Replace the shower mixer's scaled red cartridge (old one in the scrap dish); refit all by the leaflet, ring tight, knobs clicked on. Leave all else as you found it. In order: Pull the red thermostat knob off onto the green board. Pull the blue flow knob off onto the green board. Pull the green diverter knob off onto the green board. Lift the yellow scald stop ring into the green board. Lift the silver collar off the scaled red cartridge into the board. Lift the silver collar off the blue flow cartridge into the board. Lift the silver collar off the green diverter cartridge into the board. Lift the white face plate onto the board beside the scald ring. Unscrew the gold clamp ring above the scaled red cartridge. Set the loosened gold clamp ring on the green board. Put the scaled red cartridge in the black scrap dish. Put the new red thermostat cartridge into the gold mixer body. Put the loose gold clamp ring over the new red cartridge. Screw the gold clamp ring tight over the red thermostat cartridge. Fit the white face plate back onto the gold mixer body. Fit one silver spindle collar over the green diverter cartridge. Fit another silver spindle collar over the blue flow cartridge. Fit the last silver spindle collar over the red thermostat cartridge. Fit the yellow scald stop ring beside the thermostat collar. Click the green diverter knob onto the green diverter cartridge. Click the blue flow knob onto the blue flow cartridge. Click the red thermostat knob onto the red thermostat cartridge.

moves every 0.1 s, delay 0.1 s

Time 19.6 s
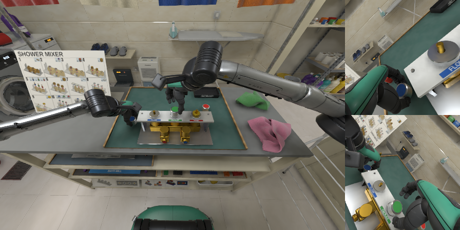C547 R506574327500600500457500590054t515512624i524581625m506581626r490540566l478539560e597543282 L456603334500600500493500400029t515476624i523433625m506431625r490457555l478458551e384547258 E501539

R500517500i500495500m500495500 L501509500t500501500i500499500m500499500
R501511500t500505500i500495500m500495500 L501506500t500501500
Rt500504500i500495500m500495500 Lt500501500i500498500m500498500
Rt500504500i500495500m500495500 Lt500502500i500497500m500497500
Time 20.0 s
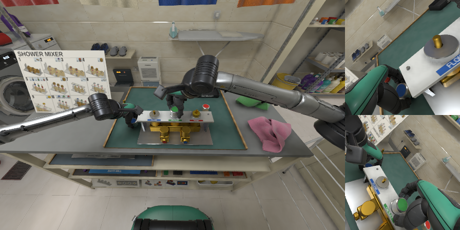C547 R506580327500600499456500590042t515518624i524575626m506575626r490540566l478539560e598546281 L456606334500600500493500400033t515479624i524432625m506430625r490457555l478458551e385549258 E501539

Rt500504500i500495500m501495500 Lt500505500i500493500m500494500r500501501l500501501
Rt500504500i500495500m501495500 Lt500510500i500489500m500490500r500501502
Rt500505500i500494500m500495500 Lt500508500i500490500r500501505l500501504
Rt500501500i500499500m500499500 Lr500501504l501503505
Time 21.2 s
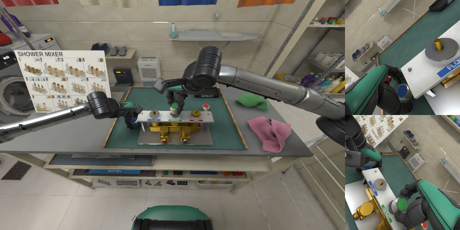C547 R506575327500600500457500590028t515524624i524568625m506567625r490540561l479540555e598544282 L456603334500600500493500400054t515488624i524419625m506419625r490459566l478461559e385548258 E501539

R533484501500508499500m499484494r500501497l500500498 L503472500500503500500i500502500m500502500
R547492501500510500500 L509467499500505500500t501484498i499508499m500507498r500500498l501500498
R555503501500511500500 L519464498500508500500t500499500i500501500m500501500r500500501l501500500
R556511501500512500500r500501498l500501499 L529461498500510500500t501489498i500507499m500507498r500500499l501500499e509491518
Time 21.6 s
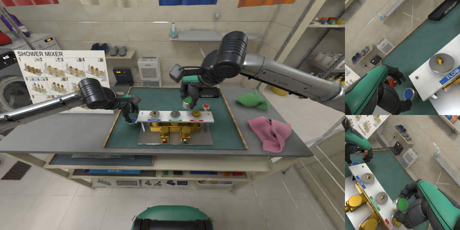C547 R521569328500600500468500595028t515524624i524568625m505567625r490541558l479540553e605541277 L458592333500600500488500401040t515479624i523424625m506424625r490459565l479461559e385546258 E501539

R555517501500512500500 L537465497500510500500t500505501i500499501m501499501r500500501l500500501e514492524
R553521501499512500500 L542469496500510500500e519494528
R552524501499512500500r499502499l500501499 L547474495500510500500m500497501e524496531
R551527501500512499500 L549477495500511500500
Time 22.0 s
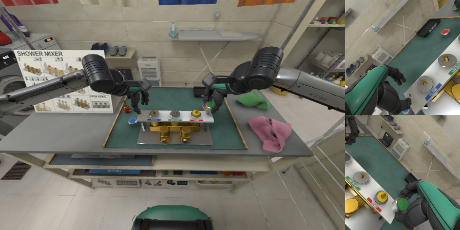C547 R542576328500600500484500599028t515524624i524568625m505567625r490541556l478541552e618541262 L473578332500600500474500403042t515481624i523424626m507424625r490460566l479461559e390542267 E501539

R549530500500512499500 L550481495500511500500
R545533500500511499500 L551483495500511500500
R540536500500511500500 L552487494500510500500
R532537500500510500500 L552490494500510500500e537495525
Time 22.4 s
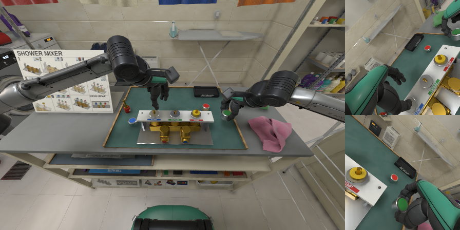C547 R561589328500600500500500600028t515524624i524568625m505567625r490543556l478542551e625541248 L493570330500600500460500408044t515482625i523424626m506423625r490460566l479461559e402541279 E501539

R521532500500508500500 L553494494500510500500e539495523
R512525500500506500500 L552496495500510499500e539496520
R505514500 L549502495500510499500e537500516
R501505500 L543505496501509499500
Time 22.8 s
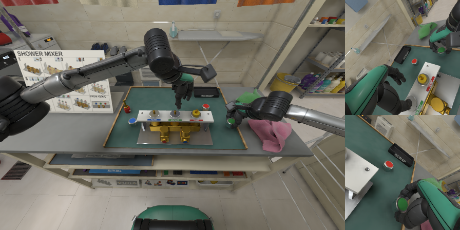C547 R570601328500600499510501599028t515524624i524568625m505567625r490543556l478542551e627542243 L515568327500600500447499415044t515482625i523424626m506423625r490460566l479461559e417539289 E501539

L532509496501507499500
L521512497501505500500
L510508499500503500500
hold
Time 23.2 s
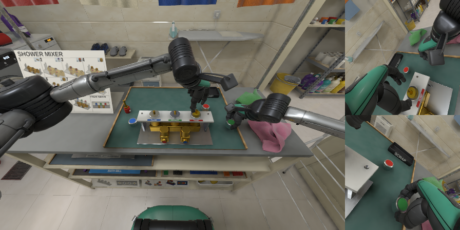C547 R570602328500600500511500599028t515524624i524568625m505567625r490543556l478542551e627543243 L527573326499600500440500420044t515482625i523424626m506423625r490460566l479461559e428541293 E501539

L500500500500500499500
R500499500
hold
R500502500t502529491i498482495m501487495 L499505500
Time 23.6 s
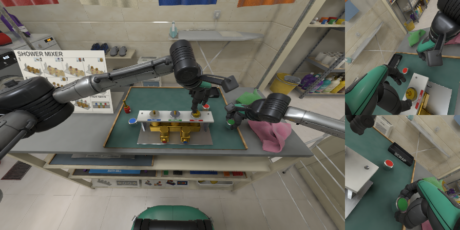C547 R570602328500600500511500599028t515524624i524568625m505567625r490543556l478542551e627543243 L527573326500600500439500420044t515482625i523424626m506423625r490460566l479461559e429542293 E501539

R500506500500501500500t502524493i498485496m501489496 L499513499t500498500i500502500
R500509499t501512497i499493498m500494498 L499520498t500494500i500506500m500505500
R500509500t500501500i500501500m499500500 L499521498t500494500
R500507500t501500500m499501500 L499516499t500495500i500506500m500505500
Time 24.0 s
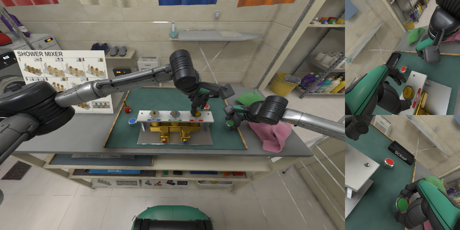C547 R570604328500600500511500599029t514523624i524568625m506567625r490543556l478542551e627543243 L527578326500600500439500420038t515479625i523427626m506426625r490460566l479461559e428544292 E501539

Rt500499500i500502500m500502500 L500507500t500495500i500506500m500505500
R500501499t500499500i500502500m500502500 Lt500496500i500506500m500505500
Rt500498500i500504500m500503500 L500500499t499500500i500501500m500505500
Rt501492500i500508500m500509500r500499502l500499501 Lt500495499i500503499m500502499
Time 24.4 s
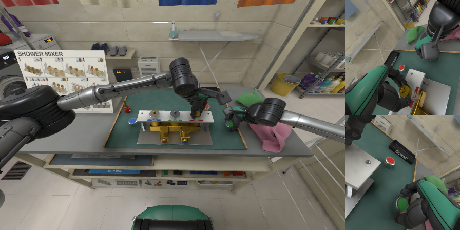C547 R570606328500600500511500599034t514521624i524571626m505570625r490543556l478542551e627544244 L527581326500600500439500420029t515475625i523433626m506431626r490460566l479461559e428546292 E501539

Rt501491500i500510500m501511500r500498506l501498505 Lt500492498i500505498m500503498r500500498l500500499
Ri500507500r500499505l500499504 Lr500500497l500500498
Rr500499503l501498504 Lt501492498i500505499m500504499
Rt500499500r501498504l501499504 Lt501492498i499505499m500505499r500500497l501500497
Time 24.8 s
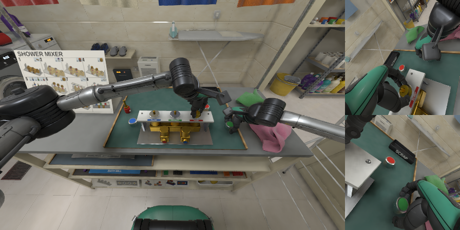C547 R570606328500600500511500599052t515513624i524580626m506580625r490541560l478540555e627544243 L527581326500600500439500420026t515473624i524434625m506430625r490459564l478461558e428546292 E501539

Rl501499504 L500500500t501492498i499506499m500506498
Rr500499503 L500499500t501491498i499507499m500507498r500500497l501499498
R500497500 L500495500t501490498l500499498
R500494500r500501501 L500491499t501489497i499507498m500507498r500500497l500499498
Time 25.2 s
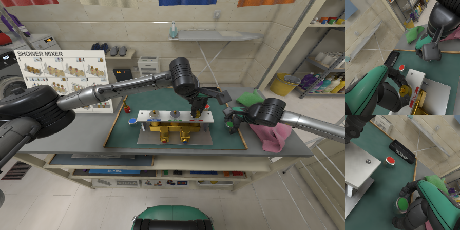C547 R570606328500600500511500599054t515512624i524581626m506581625r490539565l479539559e627544243 L527581326500600500439500420024t515472624i524435626m506431625r490460561l479460555e428546292 E501539

R500487500r500501501 L500485499i499507498l500500498
R500481500i500501500m500501500r500501501 L500481500t501490498r500499498l500499498
R495476500501499500500 L495483507500498500500i499505499r500499498l500499498e497489501
R488474499501496500500 L487490517500496500500
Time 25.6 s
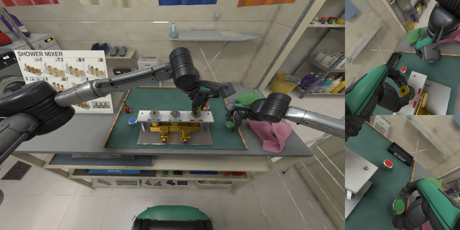C547 R570600328500600500511500599054t515512624i524581626m506582625r490540566l479539559e627543243 L527575326500600500439500420022t515471624i524436625m506433625r490459558l478459553e428544292 E501539

R478472499500493500500 L477500528500494500500r500499498l500499499
R468470500499490500500 L471508536500493500500
R460470499499489500500 L467515541500492500500
R457471499500488500500 L466518542500491500500
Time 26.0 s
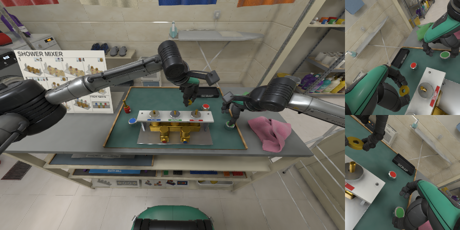C547 R560589328500600500501500600055t515512624i524582626m506582625r490540566l479539559e626542247 L518576338500600500446500416022t515471624i524436625m506433625r490458556l478458551e424542291 E501539

R455472499500488500500e485499531 L466520542500491500500
R455473499500488500500 L466520541501491500500
R455476498500489500500 L467521541501491500500
R458480498500490500500 L467522541501490500500e498504499
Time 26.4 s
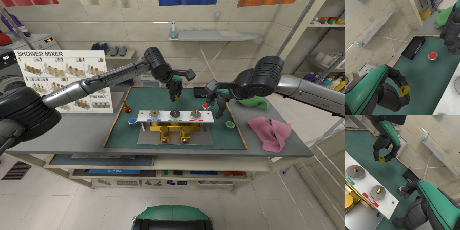C547 R544579328500600500486500599055t515512624i524582626m506582625r490540566l479539559e620542259 L506583353500600500456500410022t515471624i524436625m506433625r490458556l478458551e420546289 E501539

R463486499500491500500 L468523541501490500500
R471493500500493500500 L468524540501491500500
R482497500500496500500 L470524538501492500500
R492499499 L471524536501492500500
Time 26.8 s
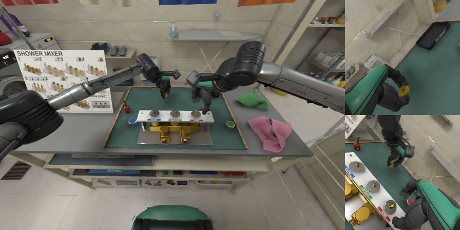C547 R529573327500600500474500597055t515512624i524582626m506582625r490540566l479539559e612542269 L493592369500600500468500405022t515471624i524437625m506432625r490458556l478458551e420548289 E501539

L477522530501493500500
L483519522501494500500
L491512512501496500500
L496505505
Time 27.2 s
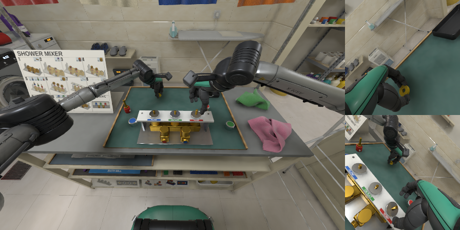C547 R527573327500600500473500596055t515512624i524582626m506582625r490540566l479539559e611542271 L482602382501600500478500402021t515471624i524437625m506432625r490458556l478458551e424551290 E501539

hold
hold
hold
L500500500
R500503500 L500501500t500494498i500502499m500503499r499499500
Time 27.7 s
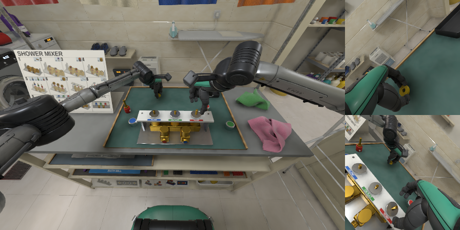C547 R527573327500600500473500596055t515512624i524582626m506582625r490540566l479539559e611542271 L482603383501600501479501402021t515471624i524438625m506432625r490458556l478458551e425551290 E501539

R500512499 L500504500
R500521499500499500500t500504500i500497500m500497500 L501508499499500501500t500496499i500501500r500499500
R500526499t500505500i500495500m500495500 L500510499t500499500i499500500m500501500r501500500
R500524499t500505500i500495500m500495500 L500509499t500501500i500499500m500499500r501501500
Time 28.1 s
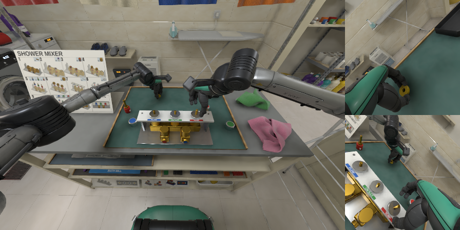C547 R527576327500600500473500596055t515512624i524582626m506582625r490540566l479539559e611544270 L482604383500600500479501402021t515471624i524438625m506432625r490457556l478458551e426552290 E501539

R500515499t500504500i500495500m500495500 L499506500t500501500i500498500r500501500
Rt500504500i500494500m500495500 Lt500502500i500498500m500498500
Rt500504500i500494500m500495500 Lt500503500i500497500m500497500
Rt500504500i500494500m500495500 Lt500508500i500490500m500493500r500501502l500501501
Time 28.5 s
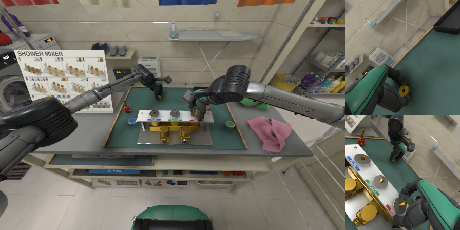C547 R527584327500600500472500596043t515518624i524576626m506576625r490540566l479539559e612547269 L482606383500600500479500402023t515472624i524437625m506431625r490458556l478458551e426552290 E501539

Rt500504500i500494500m500495500 Lt500513500i500485500m500489500r500502503l500502503
Rt500499500i500499500m500495500 Lt500514501i500484501m500488501r500501506l501502505
Rt500503499i499497499m500499499 Lt500513501i500486501m500490501l500501504
Rt500508499i499495499m500497499r500500499l500500499 L499503499t500509501m500493501r500500503l500500503
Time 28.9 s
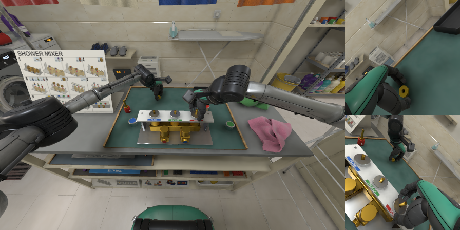C547 R527584327500600500472500596036t515520625i524571626m506571626r490540566l479539559e612547269 L482606383500600500479500402038t515478623i523428624m506424625r490460559l478459553e426552290 E501539

R500497500t501515497i499492498m500495498r500500497l500500497 L499502500i500493500r500500502l500500502
R500493500m500494498l501500497 L499499500t500499500i500501500m500503500r500500504l501501503
R500487501t501514497i499491498m500493498r500500497 L499495500t500497500i500504500m500504500
R500482500t501514497i499491498r500500497l501501498 L499489498t500501500i500501500m501500500e496493501
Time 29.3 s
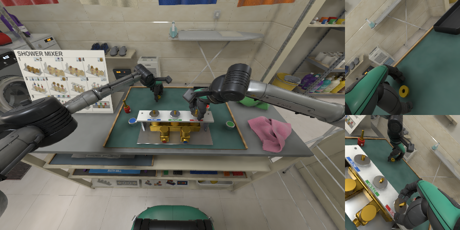C547 R527583327500600500472500596034t515521624i524570626m506570625r490540564l479539557e612546269 L482606383500600500479500402055t515487624i523418625m506418625r490460563l478460557e426552290 E501539

R500476500t501515497m500493498l501501498 L500483492500501500500m500498500e490491499
R503473501m500493498r500500497l500500498 L501480482e482492496
R513477506500502500500i498491498r500500497l500500498 L502475471500502500500m500499500e475493492
R525486511500505500500t501516497m500492498l500500498 L502472463500503500500e471492489
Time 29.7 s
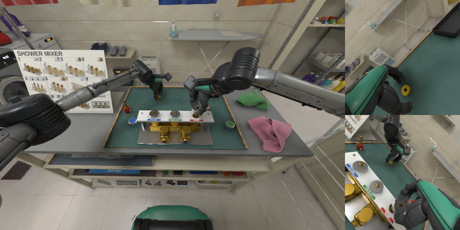C547 R527575327500600500472500596033t515521624i524570626m506570625r490540561l479540555e611543270 L482601381500600500478500402054t515487624i523419625m506419625r490460566l479461559e422550289 E501539

R535500516500507500500i498490498r500501498l500501498 L502468457499503499500e470490487
R541513519500508500500i499490498r500501498 L502469453499503500500e472490487
R541523520500508500500t502518496l500501499 L503469451499503500500e474490487
R538530519500508500500t502520495m499492497r499501499l500501499 L503470450499504500500e476490487
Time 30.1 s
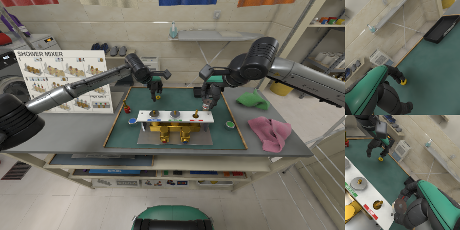C547 R538572332500600500479500598033t515521624i524569626m506569625r491541558l479540552e616542265 L482590366500600500475500403055t515488624i523419625m506418625r490460566l479461559e410546284 E501539

R533536516500508500500i498490497 L502471450498504500500e479490487
R528540513501508500500m500491497r499501499l500501499 L502473450499503500500e481490487
R520541509501508500500r500501499 L502477450499503500500
R513540505500507500500 L502484453499503500500
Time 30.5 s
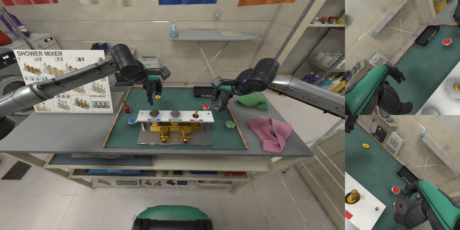C547 R554587340500600500491500600033t515521624i524569625m506569625r490542557l478541551e620544258 L483577343500600501470501404055t515488624i523419625m506418625r490460566l479461559e401542279 E501539

R506533503500505500500 L501494463498503500500
R503524502501504500500 L501502474
R501513501 L501504486
R500504500
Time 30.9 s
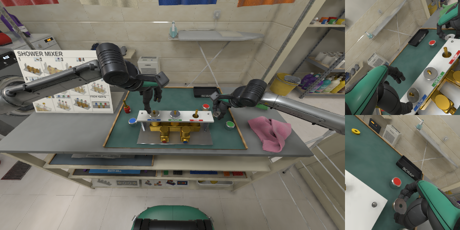C547 R557600341500600500499500600033t515521624i524569625m506569625r490542556l478542551e620548257 L484574328500600500467500406055t515488624i523419625m506418625r490460566l479461559e396541275 E501539

hold
hold
L500501500
R500503499 L500509501
R499507499499500500500t502515497i499492499m500493498r500501500 L500517501t500497500i500503500m500503500
